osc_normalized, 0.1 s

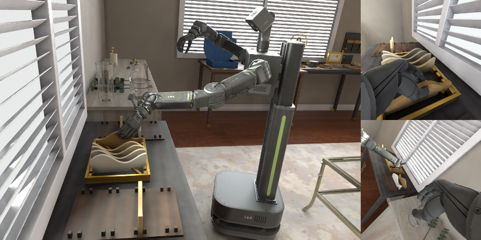R 498 -55 1124, 16 23 -96, 55 79 28, 26, tips 13 20 104, 18 59 105, 3 59 105, -11 59 102, -23 60 92. L 660 599 838, 67 21 -71, 30 -96 -1, 18, tips 12 -22 105, 18 -52 105, 3 -53 105, -11 -53 102, -23 -52 91. Base. Camera 247 1631 1331, 14 -92 -36, -98 -17 6

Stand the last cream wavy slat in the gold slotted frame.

[0.000, 0.000, 0.000, 0.000, 0.000, 0.000, 0.35, 0.000, 0.000, 0.000, 0.000, 0.000, 0.000, 0.000, 0.000, 0.000, 0.000, 0.000, 0.000, 0.000, 0.000, 0.000, 0.000, 0.000, 0.005, 0.000, 0.000, 0.000, 0.46, 0.000, -0.009, 0.001, 0.000, -0.006, 0.000, 0.000, 0.000, 0.000, 0.000, 0.000, 0.000, 0.000, 0.000, 0.000, 0.000, 0.000, 0.000]
